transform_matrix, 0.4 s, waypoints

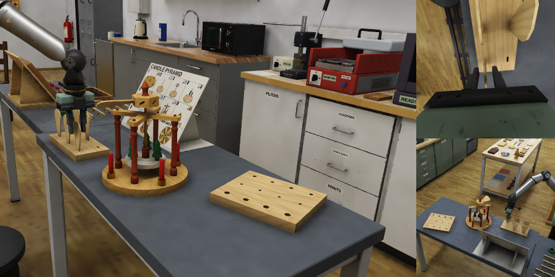R 318 -504 99, 0 0 -100, 100 5 0, 30. Base. Camera -87 -1744 494, 58 75 -31, 80 -60 5
matrix: -0.048 0.999 0.000 0.318 0.999 0.048 0.000 -0.504 0.000 0.000 -1.000 0.099; gripper: 0.030
base: 0.000 0.000 0.000

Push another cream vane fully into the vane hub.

matrix: -0.047 0.999 0.000 0.318 0.999 0.047 -0.001 -0.504 -0.001 0.000 -1.000 0.100; gripper: 0.000
